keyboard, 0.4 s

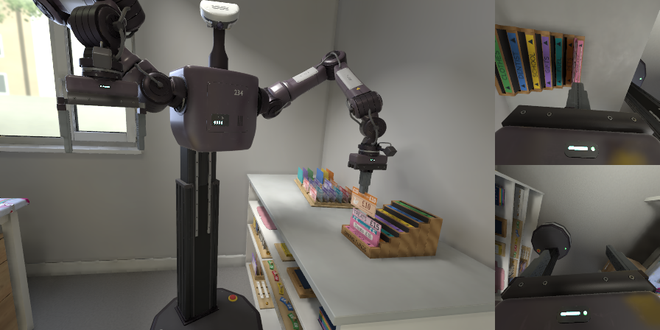R -268 64 468, 0 100 0, -81 0 -58, 110. L 405 221 793, 0 100 1, -99 0 -14, 0. Base. Camera 1198, 1 19 98, 100 -4 0

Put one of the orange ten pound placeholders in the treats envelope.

L> a2 f4 s6
